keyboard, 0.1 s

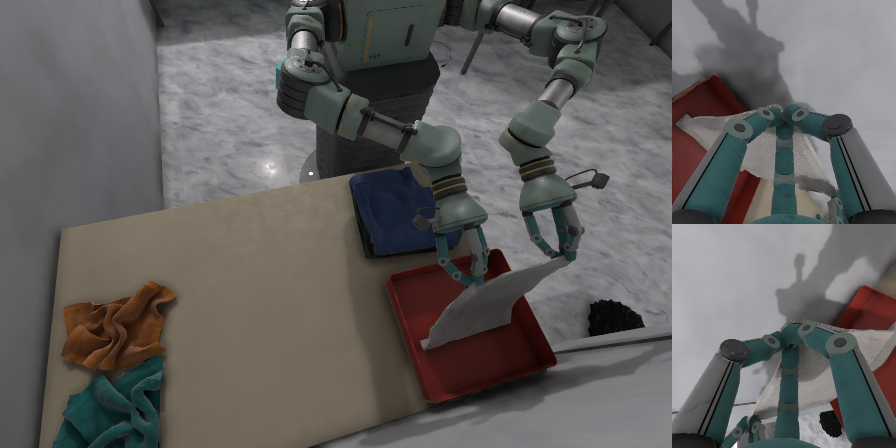R 274 551 171, 26 31 -91, 8 94 34, 1, tips 0 -4 146, 12 0 144, -4 10 144. L 457 558 223, 26 32 -91, 9 -95 -30, 0, tips 0 9 148, 3 -5 147, -7 -3 148. Base. Camera 897, 4 90 44, 100 -5 0

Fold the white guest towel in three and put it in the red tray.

R> a1 f5 w6 i1 z22 L> a2 f5 w6 i1 z42
